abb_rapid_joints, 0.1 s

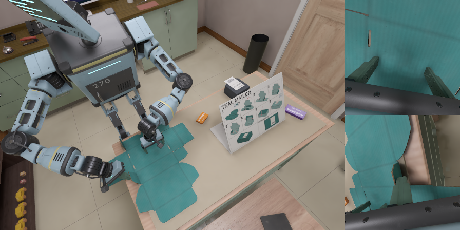R joints 94 42 -94 91 83 -44 53, 561 -147 64, 25 45 -86, -3 -88 -47, 0. L joints 85 18 -86 90 64 -86 71, 461 45 23, 0 0 -100, -2 -100 0, 99. Torso joints 442. Base. Camera 948 -18 917, -56 24 -79, 50 86 -10
T_ROB_R: MoveAbsJ [94.3,41.9,-93.7,91.0,82.8,-44.3,53.2], vmax, fine, tool0;
T_ROB_R: g_MoveTo 0.0;
T_ROB_L: MoveAbsJ [84.7,18.0,-85.6,89.8,63.7,-85.6,71.0], vmax, fine, tool0;
T_ROB_L: g_MoveTo 99.4;
Set_torso [441.6];
Set_base [0.0,0.0,0.0];

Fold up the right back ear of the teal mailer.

T_ROB_R: MoveAbsJ [94.2,34.2,-91.8,83.0,91.1,-50.3,47.8], vmax, fine, tool0;
T_ROB_R: g_MoveTo 0.3;
T_ROB_L: MoveAbsJ [84.1,17.4,-86.4,88.3,63.0,-84.9,70.6], vmax, fine, tool0;
T_ROB_L: g_MoveTo 100.0;
Set_base [0.0,-0.1,0.0];
